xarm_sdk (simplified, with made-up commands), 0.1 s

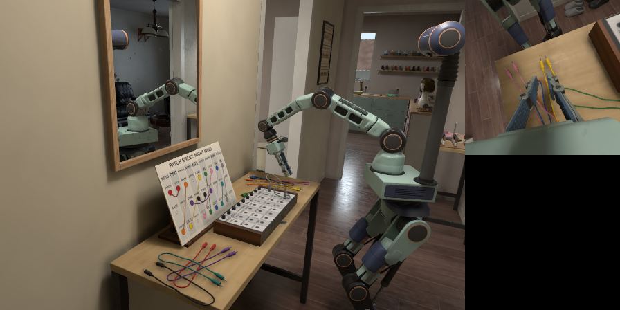R 464 -196 884, -47 24 -85, 46 89 -1, 24. Base. Camera 622 1502 1450, 8 -96 -28, -99 -9 3
arm.set_servo_cartesian([463.8, -196.1, 883.7, -179.5, -31.9, 152.6])
arm.set_gripper_position(147)
base.move(0.0, 0.0, 0.0)

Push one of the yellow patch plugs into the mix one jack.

arm.set_servo_cartesian([463.3, -195.2, 882.7, -179.5, -31.8, 152.6])
arm.set_gripper_position(110)
base.move(0.0, 0.2, 0.0)
